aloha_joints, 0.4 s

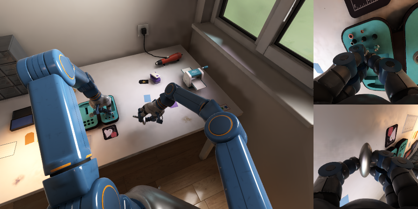R joints -14 95 35 44 -17 59 -91, 467 272 67, -35 56 -75, -40 64 66, 15, tips 0 -20 115, 16 18 117, -15 18 117. L joints 37 47 -9 83 9 39 -112, 439 485 55, 13 -20 -97, -47 85 -23, 0, tips 0 9 116, 17 -9 120, -16 -4 118. Torso joints 173. Camera 51 30 753, 59 25 -77, 39 -92 0
[0.653, 0.812, -0.166, 1.454, 0.157, 0.689, -1.954, 0.00, 0.000, 0.009, 0.116, 0.017, -0.009, 0.120, -0.016, -0.004, 0.118, -0.248, 1.651, 0.613, 0.772, -0.295, 1.027, -1.587, 0.13, 0.000, -0.020, 0.115, 0.016, 0.018, 0.117, -0.015, 0.018, 0.117, 0.173]

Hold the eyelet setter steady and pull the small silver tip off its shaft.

[0.655, 0.820, -0.164, 1.449, 0.157, 0.687, -1.954, 0.00, 0.001, 0.006, 0.114, 0.012, -0.004, 0.117, -0.015, -0.004, 0.118, -0.248, 1.651, 0.614, 0.771, -0.295, 1.028, -1.587, 0.01, 0.000, -0.007, 0.107, 0.014, 0.005, 0.110, -0.014, 0.005, 0.110, 0.173]
